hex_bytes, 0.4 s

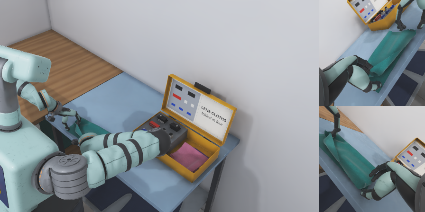R -177 1084 963, -5 98 19, 50 -14 86, 36, tips 14 13 104, 17 65 105, 3 58 105. L -335 1084 1087, 8 99 -11, -83 0 -56, 29, tips 13 -19 104, 18 -61 106, 4 -60 105. Base. Camera 1910, 4 65 76, 100 -6 0

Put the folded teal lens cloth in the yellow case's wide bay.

800800800800800800A927DB8C781880E76D814800800800800800800800800800ABE7FF7EB8007FA80D7FB800800800800800800
